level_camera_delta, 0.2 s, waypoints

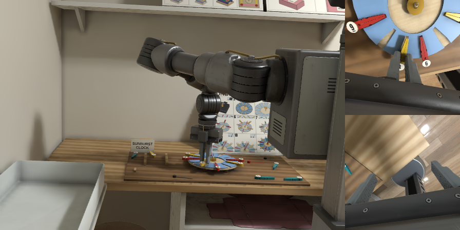R 730 230 1409, 0 100 0, 89 0 -45, 110. L 141 428 1410, 0 100 0, 89 0 -45, 12. Camera 488, 1 19 98, 100 -5 0

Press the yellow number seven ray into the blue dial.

R500500500500499500500 L500503500500499500496
